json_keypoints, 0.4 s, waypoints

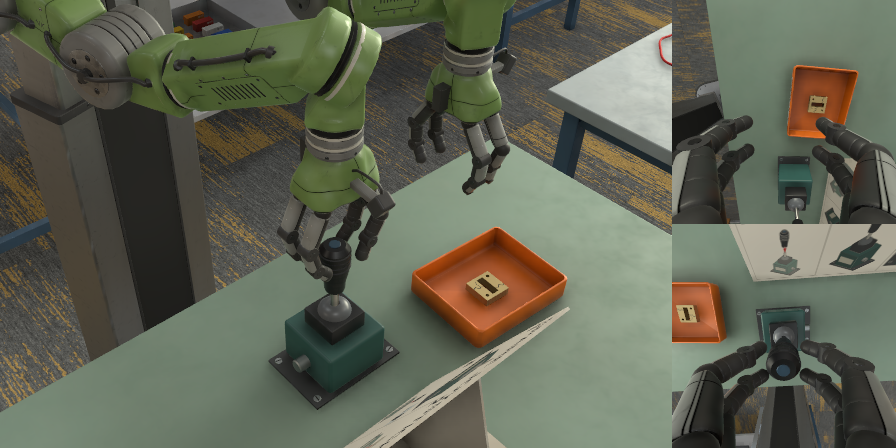R 460 -173 188, 0 0 -100, -29 -96 0, 36, tips 18 -26 147, 18 26 146, -18 26 146, -18 -26 146. L 487 66 180, 0 0 -100, 97 -26 0, 70, tips 19 43 146, 18 -43 146, -18 -43 147, -18 42 146. Base. Camera 854 -740 827, -43 62 -65, 82 57 0
{"right": {"points": [460.2, -173.3, 307.8, 468.3, -146.0, 187.9, 451.9, -199.9, 187.8], "thumb": [18.3, -26.0, 146.6], "index": [18.4, 26.4, 146.3], "middle": [-18.4, 26.1, 146.2], "ring": [-18.4, -26.1, 146.4]}, "left": {"points": [487.3, 66.6, 299.5, 530.6, 54.8, 179.6, 444.1, 78.0, 179.5], "thumb": [18.6, 42.7, 146.4], "index": [18.4, -42.8, 146.4], "middle": [-18.4, -43.2, 146.5], "ring": [-18.4, 42.4, 146.2]}, "base": [0.0, 0.0, 0.000]}

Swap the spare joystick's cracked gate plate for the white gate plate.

{"right": {"points": [460.5, -172.3, 308.2, 467.0, -149.3, 188.3, 453.4, -194.8, 188.2], "thumb": [18.3, -21.0, 146.6], "index": [18.4, 22.4, 146.3], "middle": [-18.4, 22.1, 146.2], "ring": [-18.4, -21.2, 146.4]}, "left": {"points": [487.1, 66.3, 299.4, 531.0, 54.4, 179.6, 443.9, 77.8, 179.3], "thumb": [18.5, 43.4, 146.8], "index": [18.4, -42.7, 146.5], "middle": [-18.4, -44.3, 146.6], "ring": [-18.4, 42.6, 146.2]}, "base": [-0.2, 0.2, 0.000]}
